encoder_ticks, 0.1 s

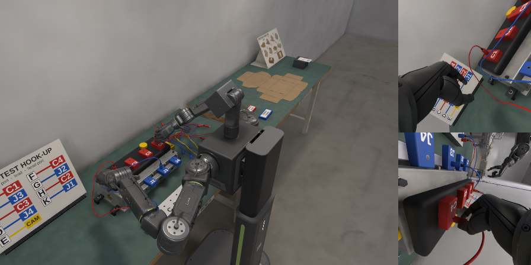R joints 87 44 -89 125 53 -35 -26, 486 16 190, 77 24 -59, -29 96 1, 1, tips 11 31 104, 13 51 105, 6 38 53, -8 36 47, -18 35 42. L joints 87 117 -74 132 90 -47 -1, 378 429 237, 30 12 -95, -92 29 -26, 15, tips 12 -20 105, 13 -59 105, 5 -36 62, -8 -34 55, -18 -33 50. Torso joints 655. Base. Camera -448 920 1137, 48 -66 -58, -81 -59 1
3038,2545,1036,3468,2652,1655,1752,1,11,31,104,13,51,105,6,38,53,-8,36,47,-18,35,42,3040,3382,1210,3545,3070,1512,2033,15,12,-20,105,13,-59,105,5,-36,62,-8,-34,55,-18,-33,50,655,0,0,2048

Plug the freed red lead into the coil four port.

3029,2545,1031,3463,2650,1663,1750,0,18,58,90,19,23,91,6,37,53,-8,36,47,-18,35,43,3039,3379,1211,3543,3069,1510,2034,14,12,-21,105,13,-59,105,5,-36,62,-8,-34,55,-18,-33,50,654,0,0,2048
